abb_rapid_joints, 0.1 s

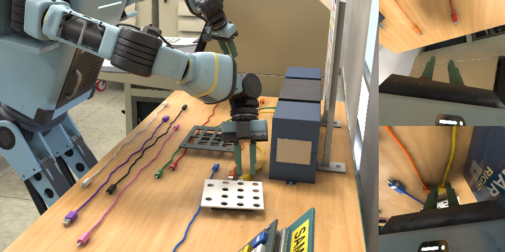R joints 104 23 -106 69 -117 85 -39, 611 -268 21, 14 -48 -86, 99 7 12, 22. L joints 138 70 -122 127 -118 89 -66, 447 414 177, 29 42 -86, -82 57 0, 32. Torso joints 428. Base. Camera 756 -1400 528, -23 92 -33, 97 25 0
T_ROB_R: MoveAbsJ [104.3,23.2,-106.2,69.1,-117.2,85.4,-39.0], vmax, fine, tool0;
T_ROB_R: g_MoveTo 21.9;
T_ROB_L: MoveAbsJ [138.0,70.0,-122.0,127.4,-118.1,89.3,-66.5], vmax, fine, tool0;
T_ROB_L: g_MoveTo 31.5;
Set_torso [427.5];
Set_base [0.0,0.0,0.0];

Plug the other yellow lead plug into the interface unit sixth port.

T_ROB_R: MoveAbsJ [104.1,23.0,-106.3,68.4,-117.1,85.5,-39.2], vmax, fine, tool0;
T_ROB_R: g_MoveTo 21.4;
Set_base [0.2,0.0,0.0];
